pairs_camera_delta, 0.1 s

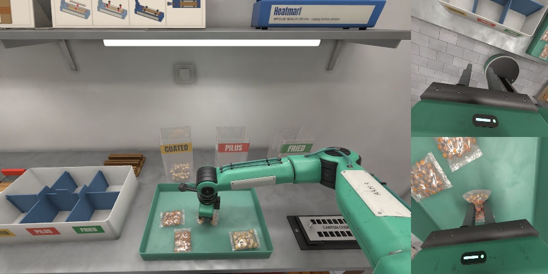R 7 307 643, 0 82 57, 11 -57 81, 19. L -506 193 270, -2 73 68, 99 -10 14, 36. Base. Head -9 34. Camera 1438, 0 -82 -57

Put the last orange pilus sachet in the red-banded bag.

R: position x=+0 y=-5 z=-4 rotation rx=+0.0 ry=+0.0 rz=+0.1 grip=-1 | L: position x=+0 y=+0 z=+0 rotation rx=+0.0 ry=+0.0 rz=+0.0 | base forward=+0 left=+0 turn_left=+0.0
